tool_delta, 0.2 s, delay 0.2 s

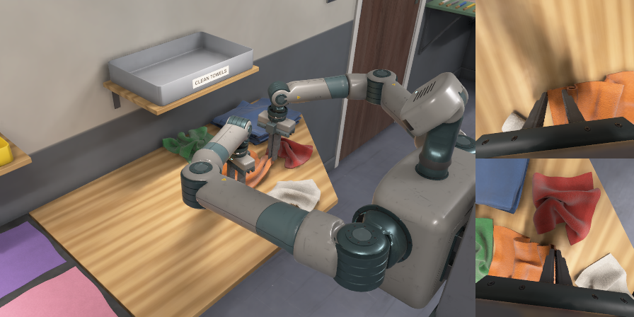R 130 962 1441, -4 100 3, 82 5 -57, 4. L -8 997 1274, -4 100 4, -64 -6 77, 37. Base. Camera 1015, 0 56 83, 100 0 0

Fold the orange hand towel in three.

R500500500500500500496 L500500505500500500500 B500500500
